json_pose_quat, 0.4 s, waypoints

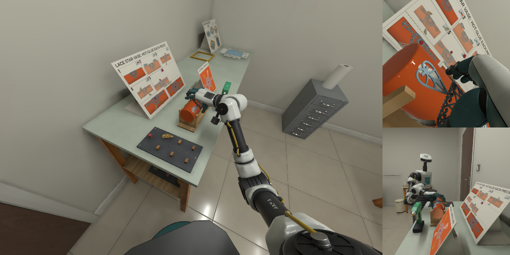R 651 -256 97, 58 10 -81, 61 60 51, 96, tips 15 -9 124, 21 102 125, 4 104 125, -13 104 122, -28 102 104. Base. Camera 165 -33 502, 62 -27 -74, -34 -94 6
{"arm": {"position": [0.651, -0.256, 0.097], "rotation": [0.255, 0.407, 0.859, 0.179], "gripper": 0.096, "thumb": [0.015, -0.009, 0.124], "index": [0.021, 0.102, 0.125], "middle": [0.004, 0.104, 0.125], "ring": [-0.013, 0.104, 0.122], "little": [-0.028, 0.102, 0.104]}, "base": [0.000, 0.000, 0.000]}

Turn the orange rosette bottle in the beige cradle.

{"arm": {"position": [0.634, -0.263, 0.111], "rotation": [0.291, 0.411, 0.816, 0.283], "thumb": [0.015, -0.010, 0.124], "index": [0.021, 0.103, 0.125]}}
